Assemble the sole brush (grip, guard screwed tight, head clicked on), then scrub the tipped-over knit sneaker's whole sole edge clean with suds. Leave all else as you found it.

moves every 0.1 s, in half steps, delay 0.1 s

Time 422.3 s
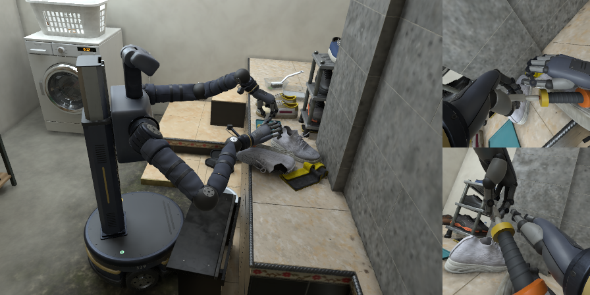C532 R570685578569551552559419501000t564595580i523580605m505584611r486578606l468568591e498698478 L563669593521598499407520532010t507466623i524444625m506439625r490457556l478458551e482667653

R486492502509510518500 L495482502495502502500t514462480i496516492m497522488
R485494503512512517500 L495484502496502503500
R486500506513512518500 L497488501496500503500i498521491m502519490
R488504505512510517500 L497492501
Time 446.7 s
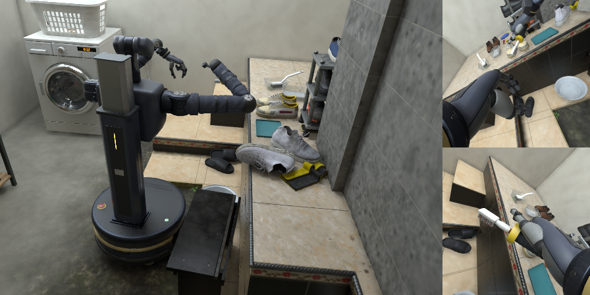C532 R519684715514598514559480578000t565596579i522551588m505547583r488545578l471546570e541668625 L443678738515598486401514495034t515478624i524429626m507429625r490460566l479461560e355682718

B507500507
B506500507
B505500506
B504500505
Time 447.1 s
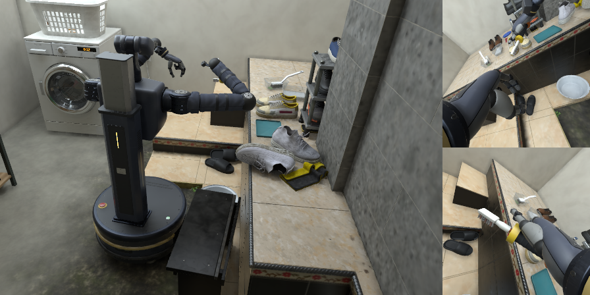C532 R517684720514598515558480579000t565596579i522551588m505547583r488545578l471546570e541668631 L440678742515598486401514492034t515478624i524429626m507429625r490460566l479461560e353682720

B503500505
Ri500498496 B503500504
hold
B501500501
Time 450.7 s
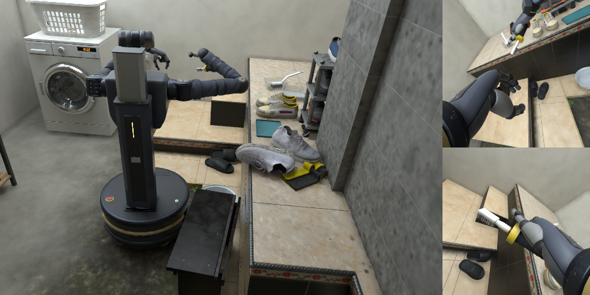C532 R492684770510598517538480590000t565596579i522551588m505547583r488545578l471546570e535667688 L412678773518598490406514471034t515478624i524429626m507429625r490460566l479461560e332682733

B509500511
B508500511
B508500510
B508500509
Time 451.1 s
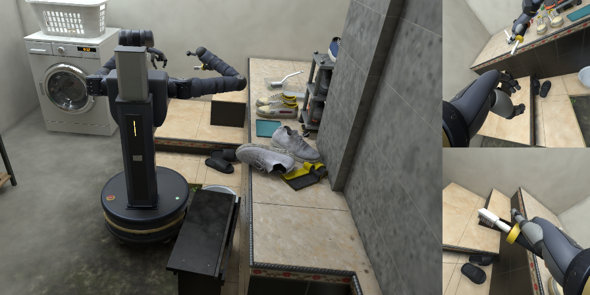C532 R487684777510598518535480591000t565596579i522551588m505547583r488545578l471546570e533668697 L407678778518598491407514467034t515478624i524429626m507429625r490460566l479461560e329682734

B507500508
B506500508
B506500507
B505500506
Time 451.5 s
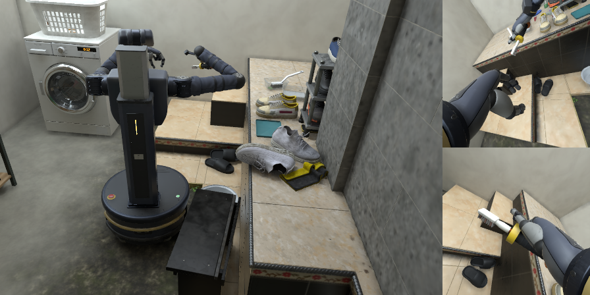C532 R483684782509598518533480592000t565596579i522551588m505547583r488545578l471546570e532668703 L403678781519598491407514465034t515478624i524429626m507429625r490460566l479461560e326682735

B505500505
B504500505
B503500504
B502500503
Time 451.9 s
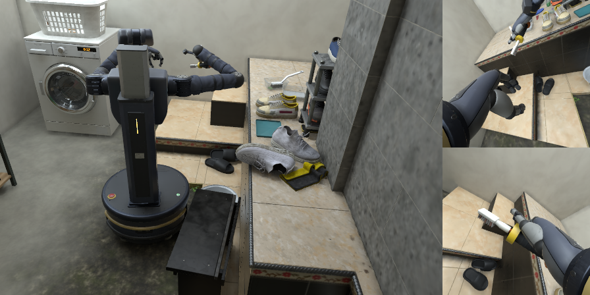C532 R481684786509598518531480593000t565596579i522551588m505547583r488545578l471546570e530667707 L401678783519598492408514463034t515478624i524429626m507429625r490460566l479461560e324682736

hold
hold
B504500505
B515500517
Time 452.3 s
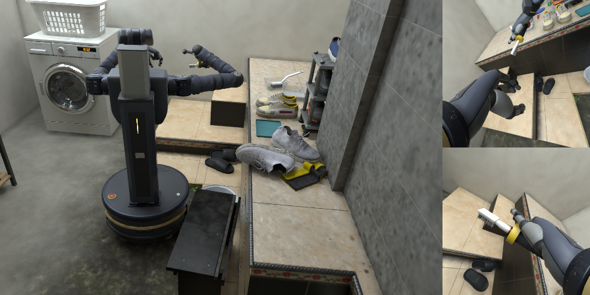C532 R480684787509598518531480593000t565596579i522551588m505547583r488545578l471546570e530668709 L400678783519598492408514463034t515478624i524429626m507429625r490460566l479461560e324682736

Rr500499495 B524501529
R496502507 L496504507 B525501532
R495500502 B516500520
R502494494i500498496m500499494
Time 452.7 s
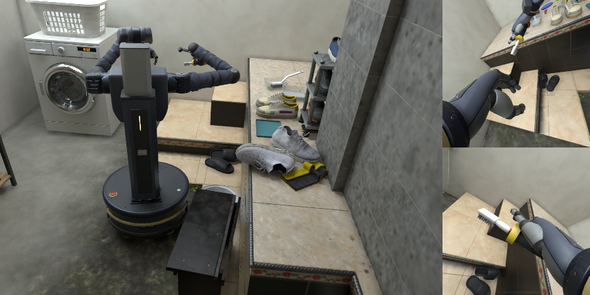C532 R468684801508598519524480595000t565596579i522551588m505547583r488544578l471546570e524668726 L389678792519598493411514456034t515478624i524429626m507429625r490460566l479461560e316682739

hold
hold
hold
L499502502
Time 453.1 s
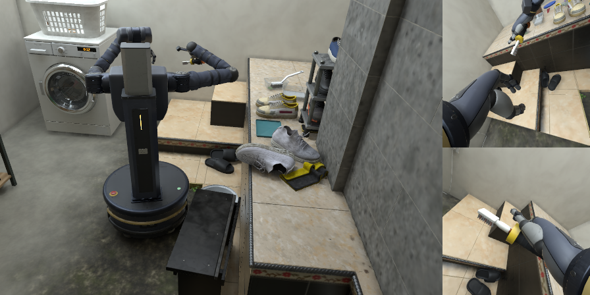C532 R467683802507598519523480595000t565596579i522551588m505547583r488544578l471546570e523667728 L388677792519598494412514455034t515478624i524429626m507429625r490460566l479461560e315682739

hold
hold
hold
R516498493501502496500
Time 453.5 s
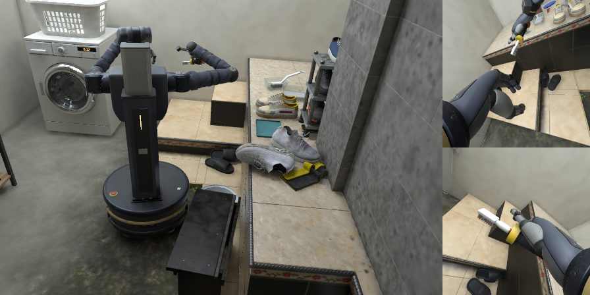C532 R467684802507598519523480595000t565596579i522551588m505547583r488544578l471546570e523667728 L388677792519598493412514456034t515478624i524429626m507429625r490460566l479461560e315682739

R537498486503506493500
R569498475506512490500
R594496467508516484500
R609496461508520479500
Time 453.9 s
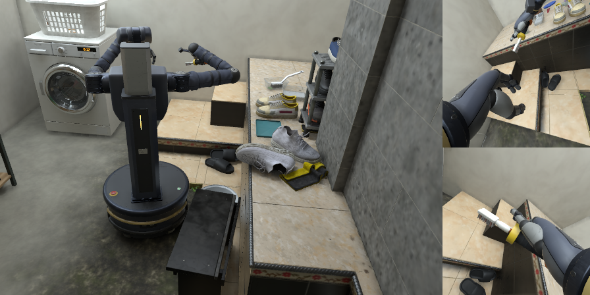C532 R475684799513597521527476593000t565596579i522551588m505547583r488544578l471546570e526667722 L388678792519598493412514456034t515478624i524429626m507429625r490460566l479461560e315682739

R614496460508520479500
R616496461509520478500
R616496459509520478500i500498496
R616498459510520478500
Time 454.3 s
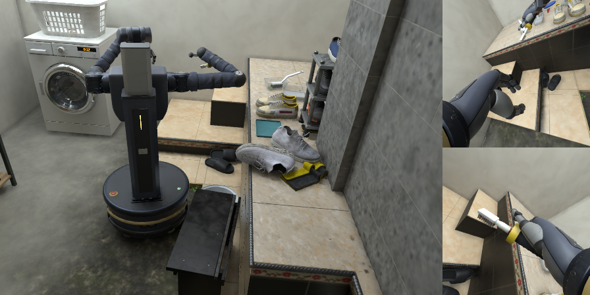C532 R501683791531592524535465587000t565596579i522551588m505547583r488544578l471546570e533665702 L388678792519598493412514456034t515478624i524429626m507429625r490460566l479461560e315682739

R616498461510520478500e504486412
R613498462508522479500e502494422
R615498463508522479500
R618500466510520478500
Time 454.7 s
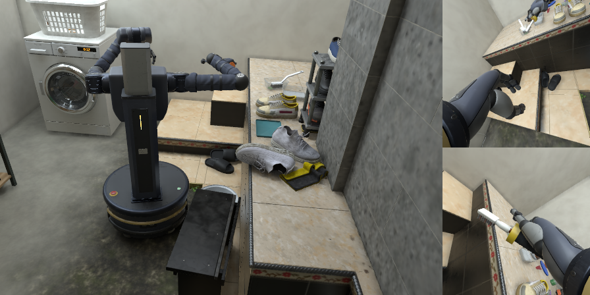C532 R527682783549584524542453578000t565596579i522551588m505547583r488544578l471546570e535662683 L388678792519598493412514456034t515478624i524429626m507429625r490460566l479461560e315683739

R618502466510520478500
R618502470508520479500
R617504474505520482500
R613504479495520490500
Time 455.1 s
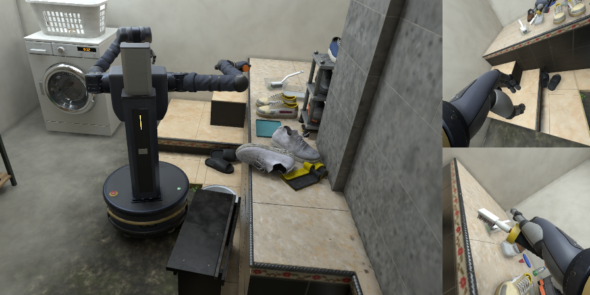C532 R554682776565573521545441567000t565596579i522551588m505547583r488544578l471546570e533659670 L388678792519598493412514456034t515478624i524429626m507429625r490460566l479461560e315682739

R612504483489520496500
R610504487485520499500e504502523
R609506488483520500500e506508530
R608506492485520501500
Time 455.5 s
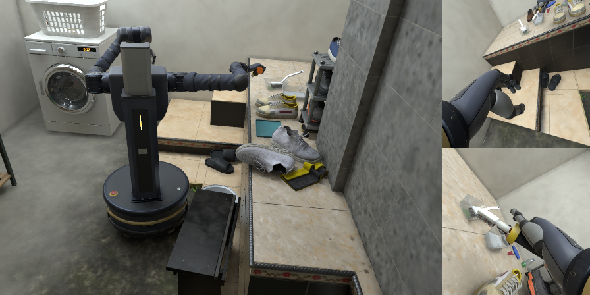C532 R579683771571570506552443564000t565596579i522551588m505547583r488544578l471546570e534658671 L388678792519598493412514455034t515478624i524429626m507429625r490460566l479461560e315682739

R609508495485520501500
R609508495485522501500
R608508497485520501500
R606510498485518501500
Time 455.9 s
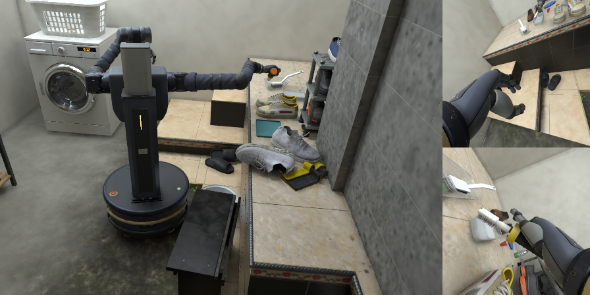C532 R604685769570570486562451561000t565596579i522551588m505547583r488544578l471546570e535660682 L388677792519598493412514455034t515478624i524429626m507429625r490460566l479461560e315682739

R600508497485518499500
R573506500490514498500
R542506501494508500500
R519502501
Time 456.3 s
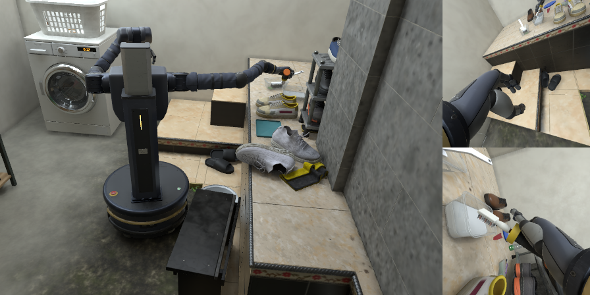C532 R625687767567568469570458557000t565596579i522551588m505547583r488544578l471546570e534664698 L388678792519598493412514455034t515478624i524429626m507429625r490460566l479461560e315682739

hold
hold
hold
hold
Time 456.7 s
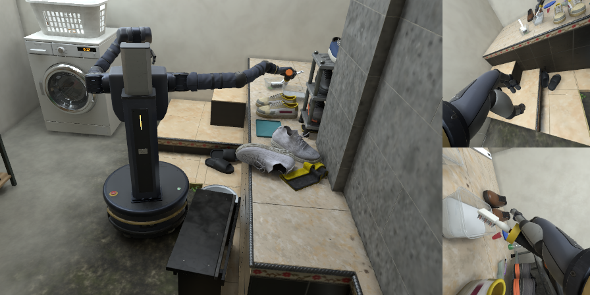C532 R628687767566567468571458557000t565596579i522551588m505547583r488544578l471546570e534665701 L388678792519598493412514456034t515478624i524429626m507429625r490460566l479461560e315682739

hold
R502504505
R506512511
R512524520
R517534524
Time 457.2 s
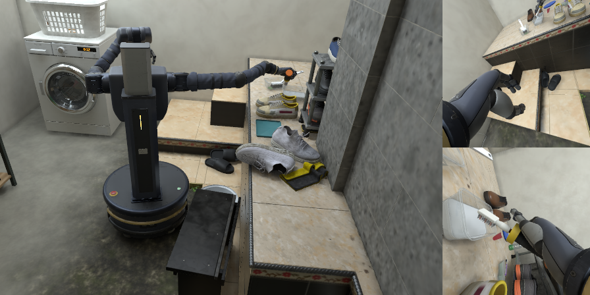C532 R628689768566568468571458557000t565596579i522551588m505547583r488544578l471546570e533666703 L388677792519598493412514456034t515478624i524429626m507429625r490460566l479461560e315682739

R516540525
R513542522
R509544516
R505542510
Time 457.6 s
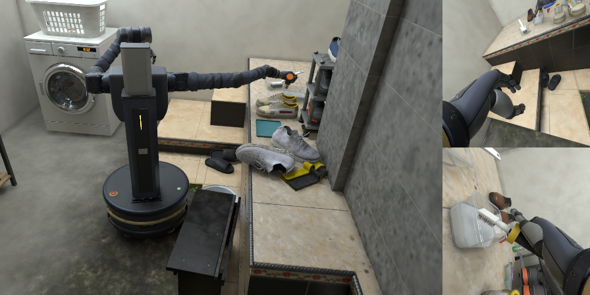C532 R632697774566568468571458557000t565596579i522551588m505547583r488544578l471546570e530670714 L388678792519598493412514456034t515478624i524429626m507429625r490460566l479461560e315682739

R502536505
R501526503
R499516502
R499508502
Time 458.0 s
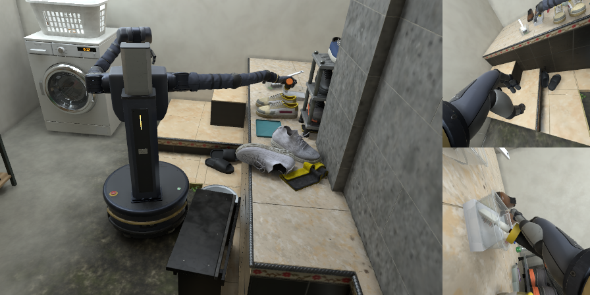C532 R633706775566567468571458557000t565596579i522551588m505547583r488544578l471546570e528674719 L388678792519598493412514456034t515478624i524429626m507429625r490460566l479461560e315682739

R503506499
R505504498
R497500501
R489498502
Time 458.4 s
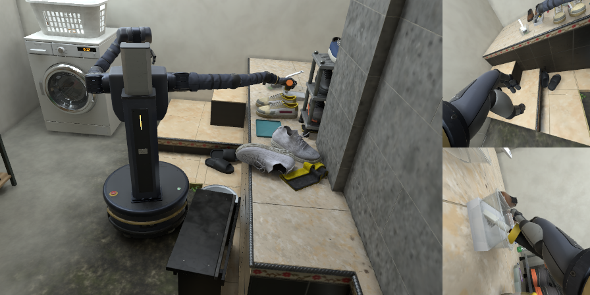C532 R633708775566568468571458557000t565596579i522551588m505547583r488544578l471546570e527675721 L388678792519598493412514456034t515478624i524429626m507429625r490460566l479461560e315682739

R498496499
R508498497
R499500502
R491498501
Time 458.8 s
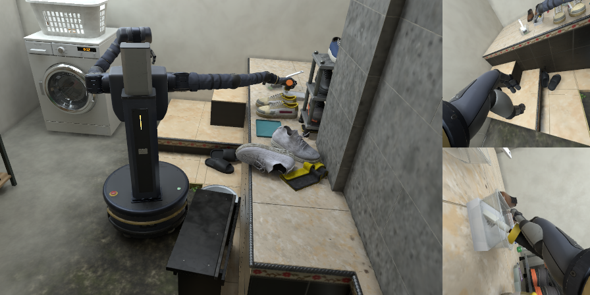C532 R633708775566568468571458557000t565596579i522551588m505547583r488544578l471546570e527675721 L388677792519598493412514456034t515478624i524429626m507429625r490460566l479461560e315682739

R499496497
R508498497
R499500502
R490498503
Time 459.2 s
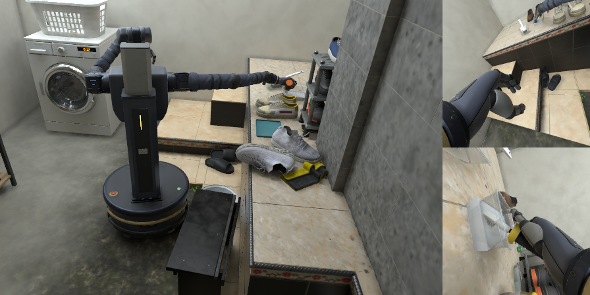C532 R633707775566568468571458557000t565596579i522551588m505547583r488544578l471546570e527675721 L388677792519598493412514456034t515478624i524429626m507429625r490460566l479461560e315682739

R494498498
R501498498
R504494500
R502486501
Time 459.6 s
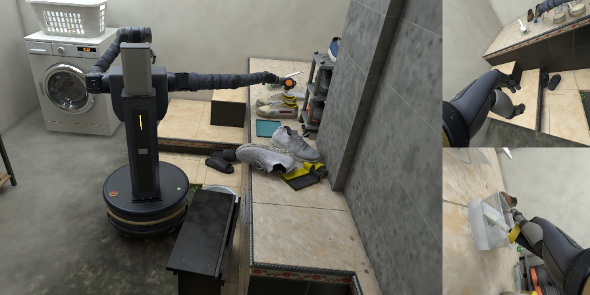C532 R632707775566567468571458557000t565596579i522551588m505547583r488544578l471546570e527674719 L388677792519598493412514456034t515478624i524429626m507429625r490460566l479461560e315682739

R497470497
R497456492
R494448487
R487444482
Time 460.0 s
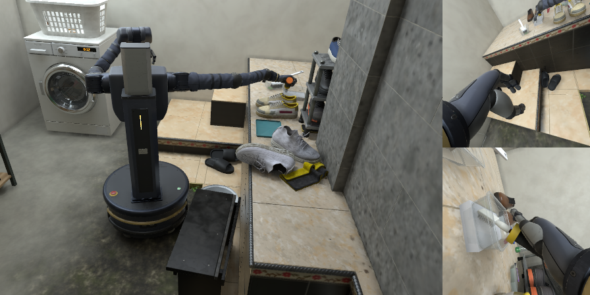C532 R632702775566568468571458557000t565596579i522551588m505547583r488544578l471546570e529672717 L388678792519598493412514456034t515478624i524429626m507429625r490460566l479461560e315682739

R483444472
R478450468
R480464473
R487476482
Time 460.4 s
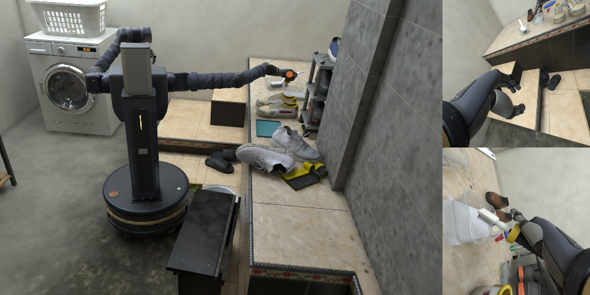C532 R629690769567567468570458557000t565596579i522551588m505547583r488544578l471546570e533667705 L388678792519598493412514456034t515478624i524429626m507429625r490460566l479461560e315682739

hold
R498496499
hold
hold
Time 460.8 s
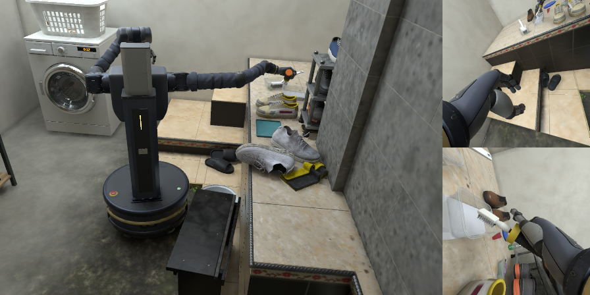C532 R627687767566567468570458557000t565596579i522551588m505547583r488544578l471546570e534665701 L388678792519598493412514456034t515478624i524429626m507429625r490460566l479461560e315682739

hold
hold
hold
hold
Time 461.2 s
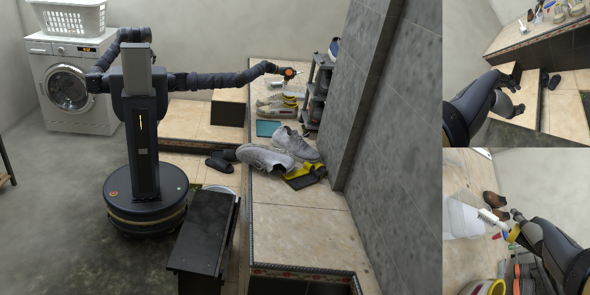C532 R627687767566567468571458557000t565596579i522551588m505547583r488544578l471546570e534665701 L388678792519598493412514456034t515478624i524429626m507429625r490460566l479461560e315682739

R483498500502498501500
R461494502504494500500
R428490502509488499500e508482435
R402488503515482501500e506480419
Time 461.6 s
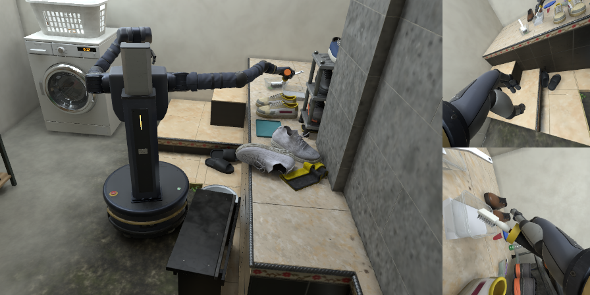C532 R623687768567568470569457558000t565596579i522551588m505547583r488544578l471546570e534663697 L388678792519598493412514455034t515478624i524429626m507429625r490460566l479461560e315682739

R385488503516480502500e501480419
R380488505516480502500
R379488507516478502500
R379490507517478500500
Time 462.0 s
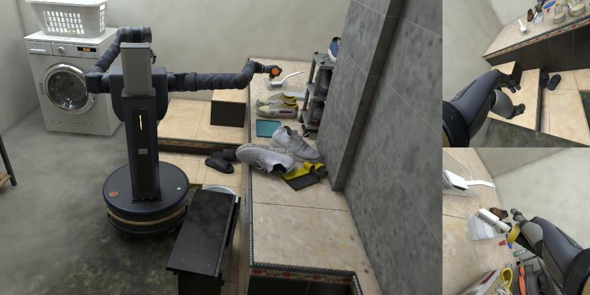C532 R600685769570570488560450562000t565596579i522551588m505547583r488544578l471546570e535659680 L388677792519598493412514456034t515478624i524429626m507429625r490460566l479461560e315682739

R379490509517480500500
R379490514516480502500
R381492519516478504500
R381494521512478507500e500510494
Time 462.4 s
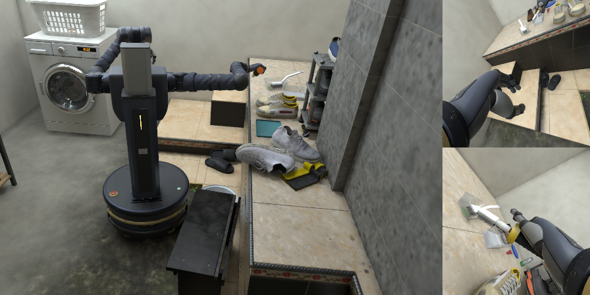C532 R574683772571570509550442564000t565596579i522551588m505547583r488544578l471546570e533657671 L388678792519598493412514456034t515478624i524429626m507429625r490460566l479461560e315682739

R383494521504480512500e503514508
R385494527495480518500
R385494531490480520500
R385496533490480522500
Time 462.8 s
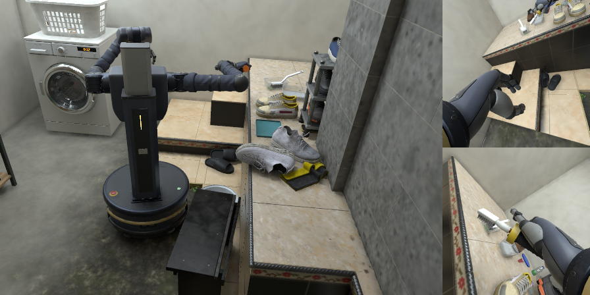C532 R548682777563575522544443569000t565596579i522551588m505547583r488544578l471546570e534659672 L388678792519598493412514456034t515478624i524429626m507429625r490460566l479461560e315682739

R386498535490480522500
R389498537490480522500
R389500537490480520500
R389500537492482521500
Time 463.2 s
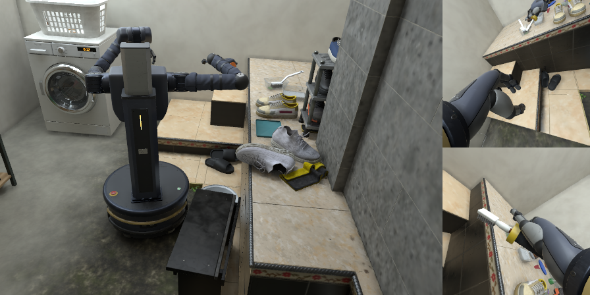C532 R523682784546585524541455580000t565596579i522551588m505547583r488544578l471546570e535662686 L388678792519598493412514456034t515478624i524429626m507429625r490460566l479461560e315682739

R389500539492482521500
R389500539490480520500
R389500539490480520500
R391500539491480522500
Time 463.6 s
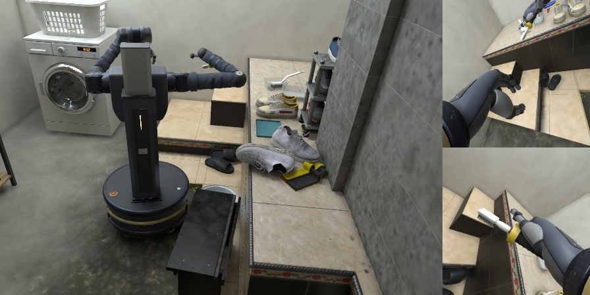C532 R498683793530592523534467588000t565596579i522551588m505547583r488544578l471546570e533666706 L388678792519598493412514456034t515478624i524429626m507429625r490460566l479461560e315682739

R394500536492482521500e466506583 Le500500500
R402500533493482519500
R426500525495486513500
R453502516496492509500
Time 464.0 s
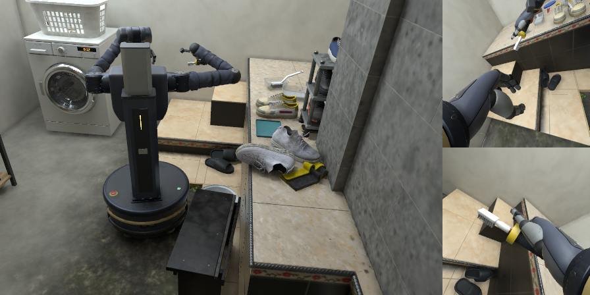C532 R474683800513597520526477594000t565596579i522551588m505547583r488544578l471546570e525668724 L388678792519598493412514456034t515478624i524429626m507429625r490460566l479461560e315682739

R478500507
hold
hold
hold
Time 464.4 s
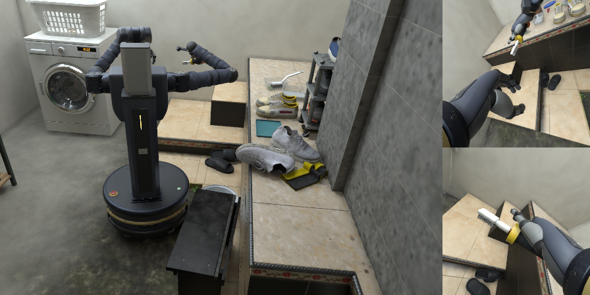C532 R467683802508598519523480595000t565596579i522551588m505547583r488544578l471546570e523668729 L388678792519598493412514456034t515478624i524429626m507429625r490460566l479461560e315682739

hold
hold
hold
B499500498
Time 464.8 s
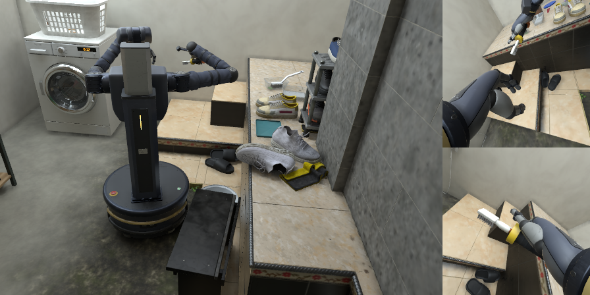C532 R467683802508598519523480595000t565596579i522551588m505547583r488544578l471546570e523668729 L388678792519598493412514456034t515478624i524429626m507429625r490460566l479461560e315682739

B497500496
B495500493
B494500491
B493500489
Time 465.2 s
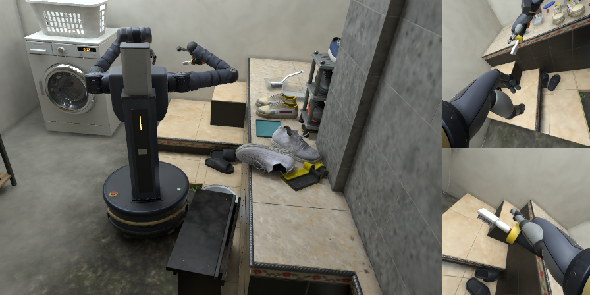C532 R469683801508598519524480595000t565596579i522551588m505547583r488544578l471546570e523668727 L389678791519598493411514456034t515478624i524429626m507429625r490460566l479461560e316682739

B491500488
B490500487
B490500486
B490500485
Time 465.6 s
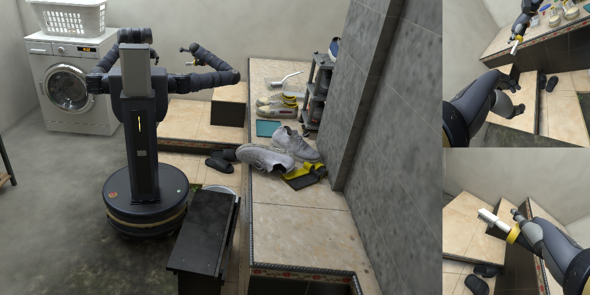C532 R474683795509598519527480594000t565596579i522551588m505547583r488544578l471546570e526668719 L394678788519598493410514459034t515478624i524429626m507429625r490460566l479461560e319682738

B490500486
B490500487
B490500487
B491500488
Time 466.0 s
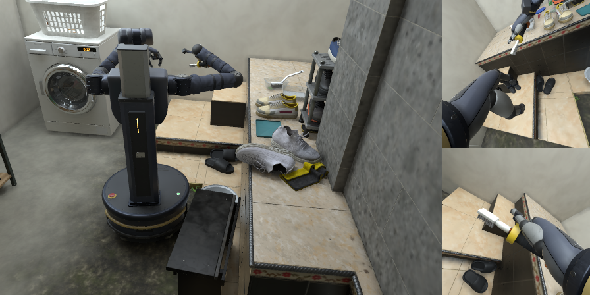C532 R480683788509598518531480593000t565596579i522551588m505547583r488544578l471546570e530668710 L400678784519598492408514463034t515478624i524429626m507429625r490460566l479461560e324682737

B492500489
B493500492
B495500493
B496500495
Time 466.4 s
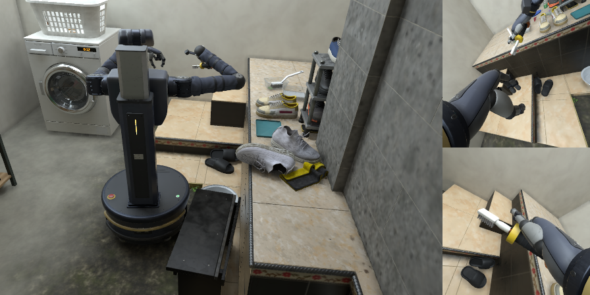C532 R485683781510598518534480592000t565596579i522551588m505547583r488544578l471546570e532668702 L405678780518598491407514466034t515478624i524429626m507429625r490460566l479461560e327682736

hold
hold
B499500500
B497500498
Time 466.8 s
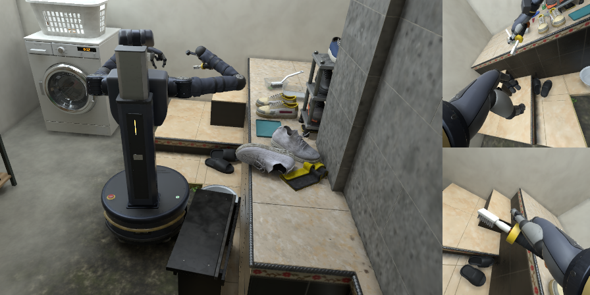C532 R487683779510598518535480591000t565596579i522551588m505547583r488544578l471546570e533668699 L407677779518598491407514467034t515478624i524429626m507429625r490460566l479461560e328682736

B496500495
B495500493
B493500491
B492500489
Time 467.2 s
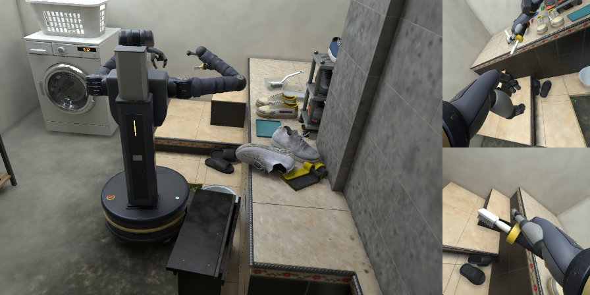C532 R489683777510598518536480591000t565596579i522551588m505547583r488544578l471546570e533668696 L408678778518598491406514468034t515478624i524429626m507429625r490460566l479461560e329682735

B491500487
B490500487
B490500487
B490500486
